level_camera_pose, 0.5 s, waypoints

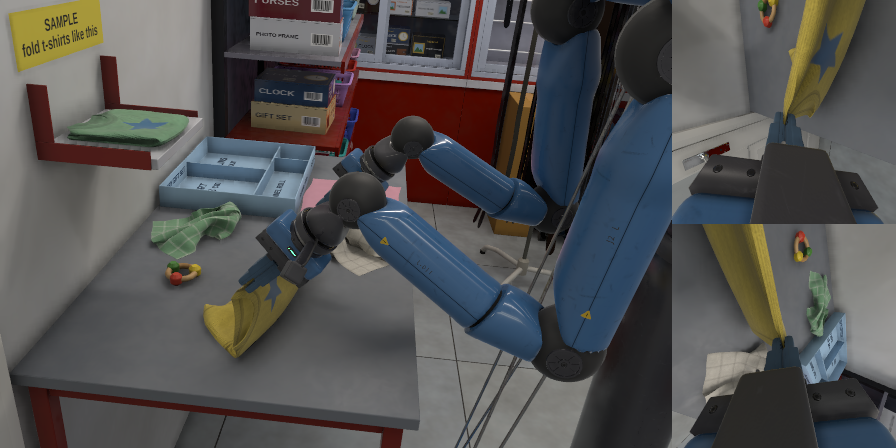R 12 469 1058, -64 73 23, -69 -68 25, 5. L -94 469 767, -64 73 24, 69 69 -24, 5. Base. Camera 1443, 3 43 90, 100 -7 0
R503617514436573523431432525005 L476617442436573524569569476005 B500500500

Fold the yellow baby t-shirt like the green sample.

R514626509439575524430434527007 L485626438439575524570566473007
